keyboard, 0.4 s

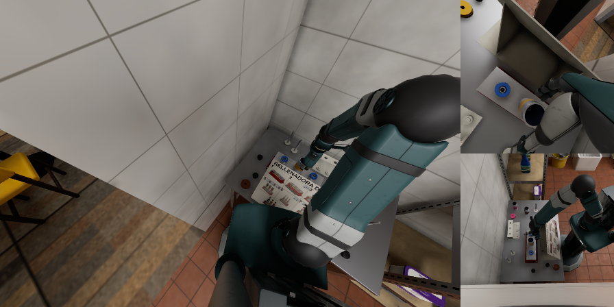R 411 687 371, 41 80 44, -54 60 -59, 91, tips 15 -6 125, 24 100 125, 7 100 126. Base. Camera 931, 0 86 51, 100 0 0

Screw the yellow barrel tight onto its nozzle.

> d6 f8 w4 e14 x1
